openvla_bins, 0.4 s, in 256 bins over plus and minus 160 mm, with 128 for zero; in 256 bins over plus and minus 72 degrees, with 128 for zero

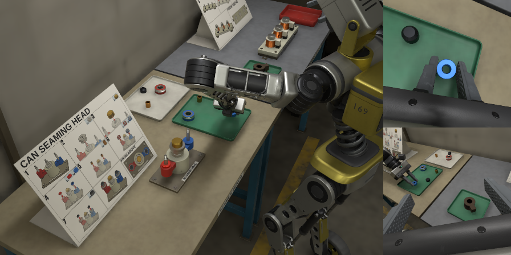R 484 -453 1584, -93 35 13, -17 -70 69, 110. L 160 -64 1564, 22 23 95, 94 21 -27, 29. Base. Camera 1004, -1 -76 -65

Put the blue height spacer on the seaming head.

128 128 128 128 128 128 255 98 115 73 128 111 114 2 128 128 128
